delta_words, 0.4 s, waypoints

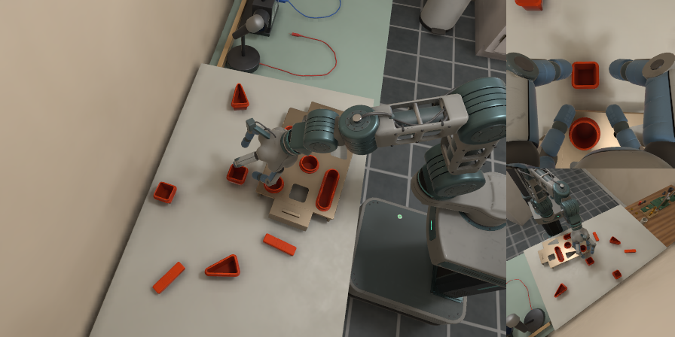R 7 829 417, -53 83 18, 78 40 48, 65, tips 0 -42 158, 42 0 158, 0 42 157, -42 0 158. Base. Camera 961, 1 91 43, 100 -1 0

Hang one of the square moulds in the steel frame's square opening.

R left 9 down 11 near 8 tipaway 0 open 1t500500500i500500500m500500500r500500500 B500500500
